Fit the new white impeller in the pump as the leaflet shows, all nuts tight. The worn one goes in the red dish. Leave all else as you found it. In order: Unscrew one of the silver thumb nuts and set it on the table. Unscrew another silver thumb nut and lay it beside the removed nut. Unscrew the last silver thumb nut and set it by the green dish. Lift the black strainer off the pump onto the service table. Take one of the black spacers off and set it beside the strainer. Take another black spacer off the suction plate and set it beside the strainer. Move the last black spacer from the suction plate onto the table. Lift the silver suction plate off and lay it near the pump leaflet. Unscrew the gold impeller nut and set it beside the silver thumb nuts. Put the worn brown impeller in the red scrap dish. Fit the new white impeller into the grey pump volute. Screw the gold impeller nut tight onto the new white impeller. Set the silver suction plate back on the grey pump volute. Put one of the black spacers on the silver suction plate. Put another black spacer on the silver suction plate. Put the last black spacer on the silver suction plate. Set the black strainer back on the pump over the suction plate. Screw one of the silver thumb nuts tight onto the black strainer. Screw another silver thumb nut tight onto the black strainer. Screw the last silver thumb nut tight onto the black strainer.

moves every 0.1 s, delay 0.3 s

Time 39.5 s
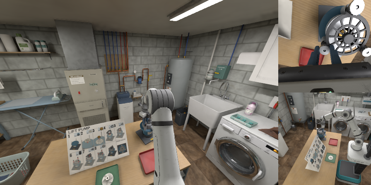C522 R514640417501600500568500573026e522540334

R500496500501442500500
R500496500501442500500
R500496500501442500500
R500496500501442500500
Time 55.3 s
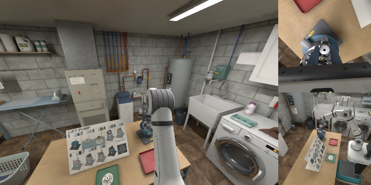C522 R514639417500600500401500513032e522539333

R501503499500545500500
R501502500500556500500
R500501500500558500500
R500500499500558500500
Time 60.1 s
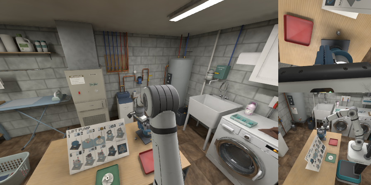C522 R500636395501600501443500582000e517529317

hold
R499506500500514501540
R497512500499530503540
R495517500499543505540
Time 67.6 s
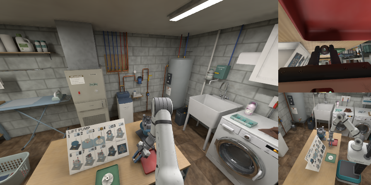C522 R490685363434565463549500413024e529559353

hold
R500502499
R500501499501499499520
hold
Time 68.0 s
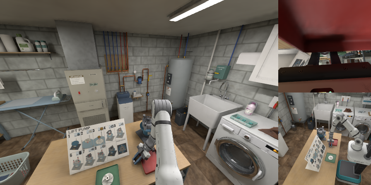C522 R491688364432564463548500412024e530562356

hold
hold
R501501497
hold
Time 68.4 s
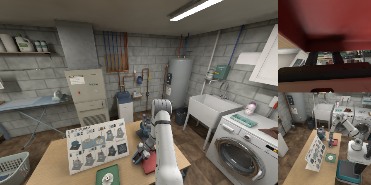C522 R491688364433564463549501413038e530562355

R500500498500500498500
R500499497503500494500
R499496497506500489500
R498494499508500485500
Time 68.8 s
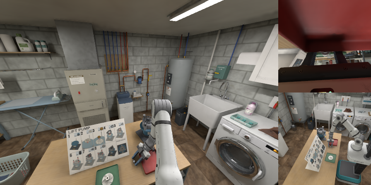C522 R491688364433564463549500413043e530562355

R498493499509500484500
R499493499509499483500
R499494499508500483500
R499494499508500483500
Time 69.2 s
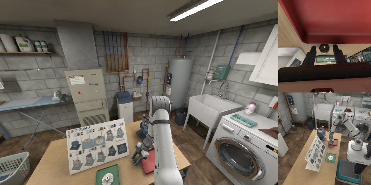C522 R490687363444577469548500412044e526555350

R499495499509500483500
R499495499509500484500
R499496500509500484500
R499497500509500483500
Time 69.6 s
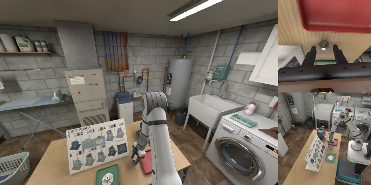C522 R490684363465592480549499413044e518545340

R499497499509500483500
R499497498508500484500
R499498499508500484500
R498499499509500484500
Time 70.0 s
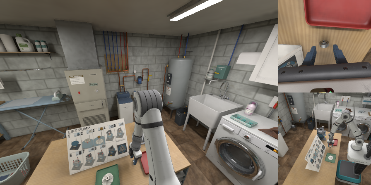C522 R489683362488599493549500413044e510540332

R498499499509500483500
R499499499509500483500
R499499500509500483500
R499500499509500484500
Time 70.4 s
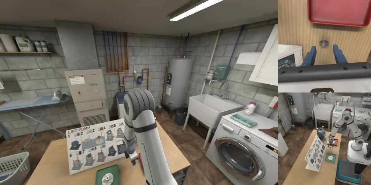C522 R488682362511599506549500413044e501538326

R498500499509501484500
R498500499509501483500
R498500499509500483500
R498500499509500485500
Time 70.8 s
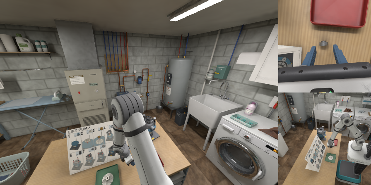C522 R488682361533592518549499413044e491540324

R498499499507500488500
R499499499504500492500
hold
R500500500
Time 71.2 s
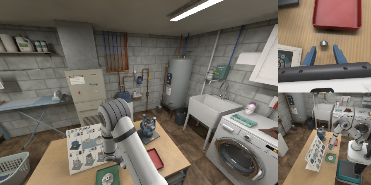C522 R487682361553580530549500413044e479546323

hold
R501501500
R504507502
R507513505
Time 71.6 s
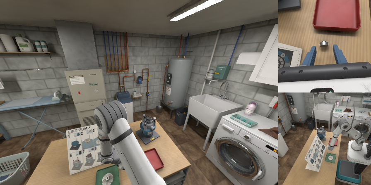C522 R486682361557576531549500413044e475548323

R507515506
R507512505
R505507503
hold
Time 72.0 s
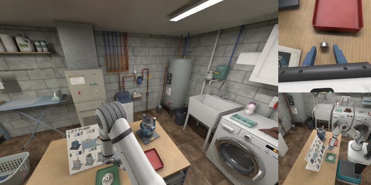C522 R488685362557576531549500413044e475550325

hold
R499499499500500500460
R500499499500500500460
R500500500500500500460
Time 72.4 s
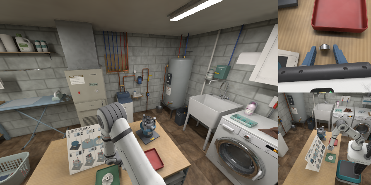C522 R490688364557576531549500413044e475553328

R500500500500500501462
hold
hold
hold
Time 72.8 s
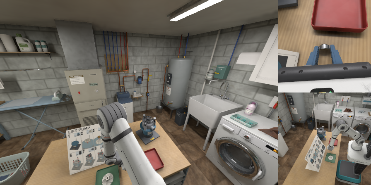C522 R490688363557576531549500413025e475553328

hold
R500494500499500502500
R500490500497500506500
R501490500494500511500
R501494500492500514500
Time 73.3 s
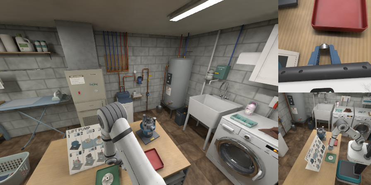C522 R490688363556577531549500413024e475553328

R500496500492500515500
R500498500493500514500
R500498499493500513500
R500499499493500513500
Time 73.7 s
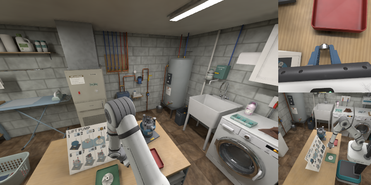C522 R490684363543587524549500413024e483546326

R499499500492500514500
R500499499492500515500
R499498500492500516500
R500499500492500516500
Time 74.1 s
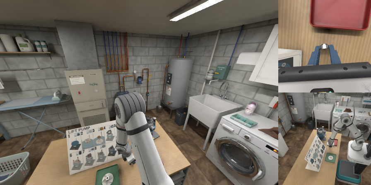C522 R490684363525596514549500413024e493541326

R500500500492500515500
R500500499491499515500
R499500499491499516500
R498500500492500517500
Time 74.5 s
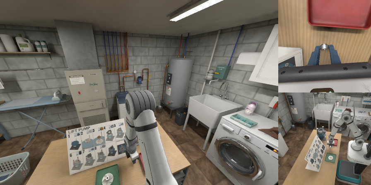C522 R490683363503600502548500412024e502539328

R498500500492500516500
R499501500492500516500
R499502500491500516500
R499502500491500516500
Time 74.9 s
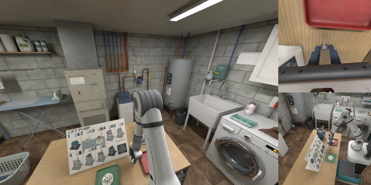C522 R489684363481598489548500412024e510540333

R499502500492499516500
R500502500492500516500
R500502500492500516500
R501502500492500516500
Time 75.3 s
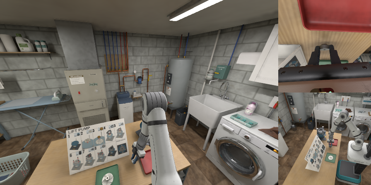C522 R489684363460589477549499413024e517545340

R500502500492500515500
R500503500492500514500
R500506500495500509500
R501509500498500504500
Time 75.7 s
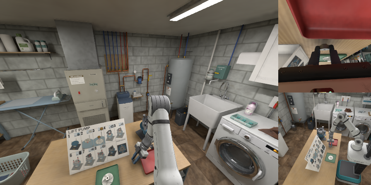C522 R489685363441574467549500413024e525553348

R500506499
R500502499500500500500
hold
hold
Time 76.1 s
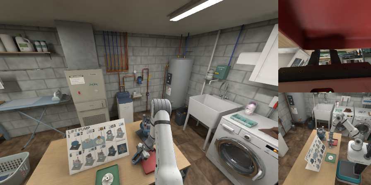C522 R489687363433564463549500413024e529561355

hold
R500501500500500499518
hold
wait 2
R500499499
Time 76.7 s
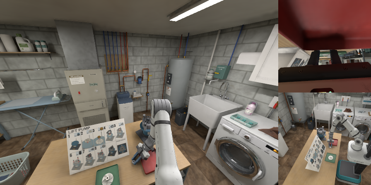C522 R489688363433564463549500413030e529561355

hold
hold
hold
R504489503501500498500
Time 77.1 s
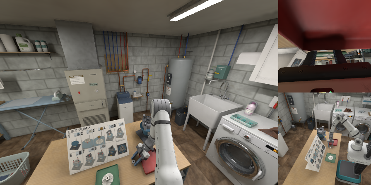C522 R489688363433564463549500413042e529561355

R508478506503500495500
R511468510505502492500
R513463513505506490500
R515461520505512488500
R517461525505517486500
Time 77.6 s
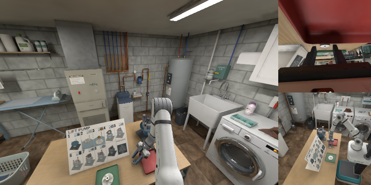C522 R491683364435567464549500413042e529557351

R518461527505521485500
R518462528504522484500
R518462529502523484500
R518463529501523484500
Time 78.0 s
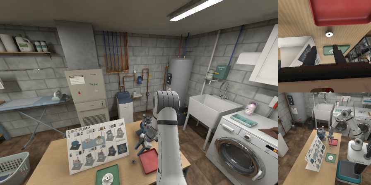C522 R497668372444580479534500406042e529541336

R518463528500523484500
R519462527499523484500
R521464529497525485500
R523468533496529486500
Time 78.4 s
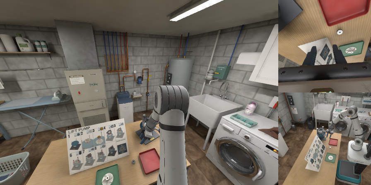C522 R504652384460592499502500400042e528531320

R528476539494535488500
R532483545494540490500
R535492549495543493500
R535498550496544496500
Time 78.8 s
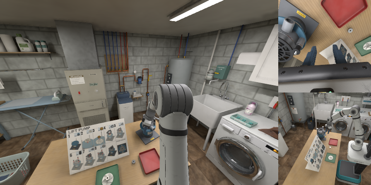C522 R513637396482598506467500406042e526528315

R534501548496542497500
R531502544496539498500
R523502533497530499500
R516501522498521499500
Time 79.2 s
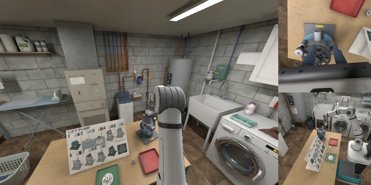C522 R527632416496600504419500441042e528536328

R508499511499511499500
hold
hold
hold
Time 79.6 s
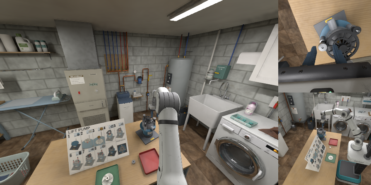C522 R537633431500600500402500482042e532546341

hold
hold
R500508500
R500517500
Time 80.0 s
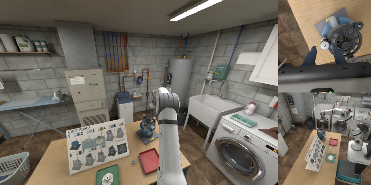C522 R537633432500600500401500485042e532547343

R500521500
R500517500
R500509500
hold
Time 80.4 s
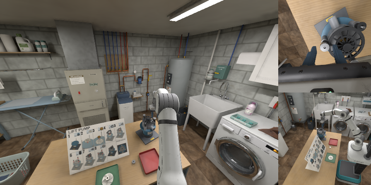C522 R537637432500600500401500485042e532548344

hold
R500500500500500500460
R500500499500500500460
R500500499500500500460
R500500500500500500460
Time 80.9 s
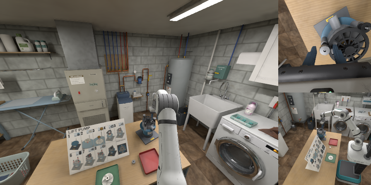C522 R537641432500600500401500485042e532549345

hold
hold
hold
hold
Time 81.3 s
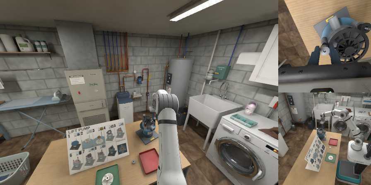C522 R537641432500600500401500485025e532549345

R500500500501477500500
R500500500501453500500
R500500500500442500500
R500500500500442500500
R500500500500442500500
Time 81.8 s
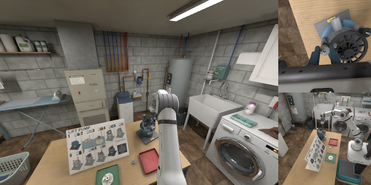C522 R537641432500600500407500464024e532549345

R499500500500442500500
R499499500500442500500
R499498499501442500500
R499497499501442500500
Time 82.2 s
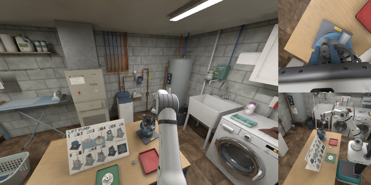C522 R537641432500600500464500407024e532549345

R499496499501442500500
R499496499501442500500
R499496498501442500500
R499496498501442500500
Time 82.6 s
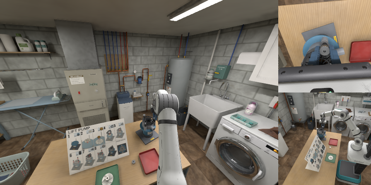C522 R537641432500600500544500410024e532549344

R500496498501441500500
R500496498501441500500
R500496498500442500500
R500496498500442500500
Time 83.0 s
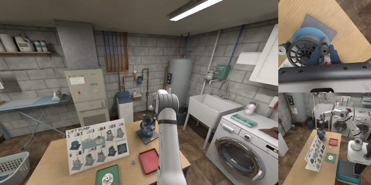C522 R537641432500600500596500473024e532549344

R501496498500442500500
R501496498501442500500
R501496498501442500500
R501496498501442499500
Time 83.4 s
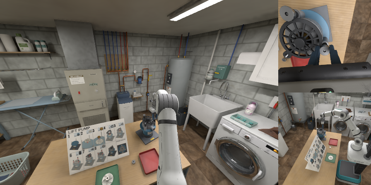C522 R537641432500600500585500553024e532549344

R501496498501442499500
R502496499501442499500
R502496499501442499500
R502496499501442500500
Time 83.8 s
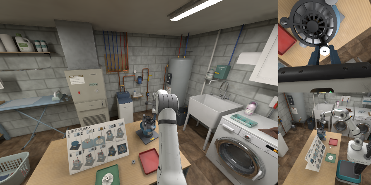C522 R537641432500600500518500598024e532549344

R501496499501442500500
R501496500501442500500
R501496500501446500500
R501496500501465500500
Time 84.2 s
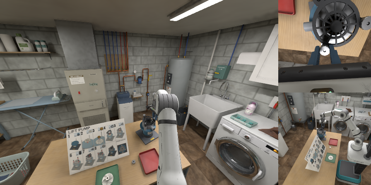C522 R537641432500600499439500579024e532549344

R501496500501486500500
hold
hold
R501496500501500500510
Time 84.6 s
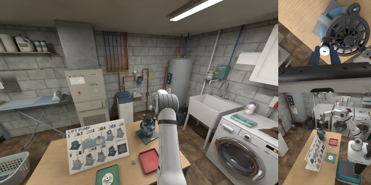C522 R537641431500600499404501529024e532549345

hold
hold
hold
R500501499501504500500
R499503500500523500500
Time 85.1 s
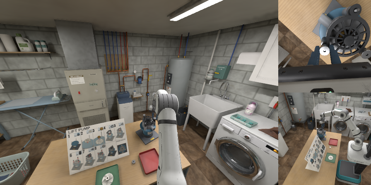C522 R537640432500600499404500528029e532549345

R500503500500544500500
R500502500500556500500
R500501500500558501500
R500500500500558501500
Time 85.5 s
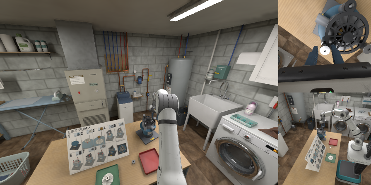C522 R537640432500600500412500548034e532549344

R500500500500558500500
R500500499499558500500
R500500499499558500500
R500500500500558500500
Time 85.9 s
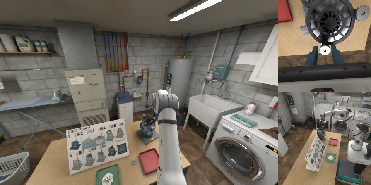C522 R537641432500600500476500597034e532549344

R500500500500558500500
R500499500500558500500
R500499500500558501500
R500500500500558501500
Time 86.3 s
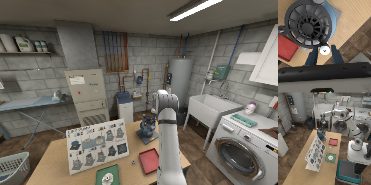C522 R537641432500600500556500583034e532549344

R500500500499558500500
R500500500499558500500
R500500500500558500500
R500500499500558500500
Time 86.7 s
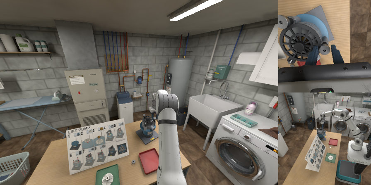C522 R537641432500600500599500514034e532549344

R500499499500558500500
R500499500500558501500
R500500500500558501500
R501500500500558500500
